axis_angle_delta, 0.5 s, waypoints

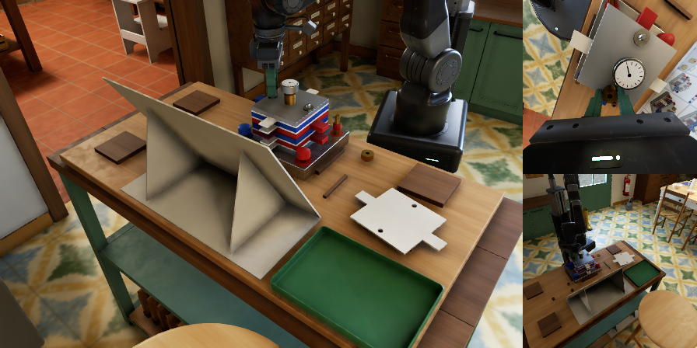R 378 -328 170, 0 0 -100, 96 28 0, 27. Base. Camera 1228 34 645, -71 -34 -62, -39 92 -6

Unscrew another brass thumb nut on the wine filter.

position: 0.0 -0.1 0.0; rotation: 0.00 0.00 1.00 11.7; gripper: 3.9
base: 0.0 0.0 0.0
